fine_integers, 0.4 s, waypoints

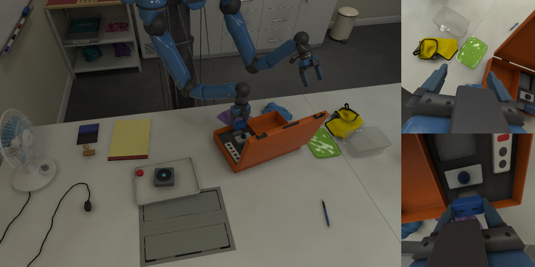R 485 36 106, 5 -1 -100, -12 -99 0, 65. L 572 426 295, 64 4 -77, 6 -100 0, 94. Base. Camera 1293 -676 1182, -58 34 -74, 51 86 0
48510,3642,10557,31274,-1850,756,6510,57211,42582,29469,-29361,-900,-10648,9400,0,0,0

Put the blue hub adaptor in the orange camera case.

48416,3585,8562,31330,-1890,24,5851,57207,42530,29492,-29354,-894,-10649,9400,3,-2,-1
